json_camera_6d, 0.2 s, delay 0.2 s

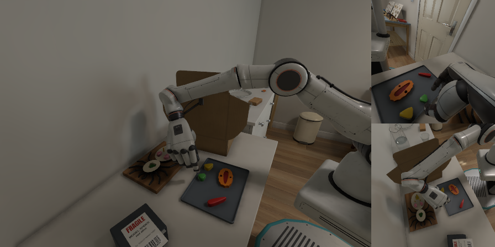R 45 162 694, 34 83 44, -3 47 -88, 25, tips 22 34 176, 21 99 178, 9 62 105, -14 57 94, -30 55 84. Camera 549, -3 -89 -46
{"arm": {"position": [0.045, 0.162, 0.694], "rotation": [0.939, -0.291, -0.186, -0.027, 0.473, -0.880], "gripper": 0.025, "thumb": [0.022, 0.034, 0.176], "index": [0.021, 0.099, 0.178], "middle": [0.009, 0.062, 0.105], "ring": [-0.014, 0.057, 0.094], "little": [-0.030, 0.055, 0.084]}}

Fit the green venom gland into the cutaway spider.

{"arm": {"position": [0.049, 0.169, 0.697], "rotation": [0.935, -0.312, -0.168, -0.004, 0.465, -0.885], "gripper": 0.025, "thumb": [0.022, 0.034, 0.176], "index": [0.022, 0.099, 0.177], "middle": [0.009, 0.062, 0.105], "ring": [-0.015, 0.057, 0.093], "little": [-0.030, 0.056, 0.085]}}
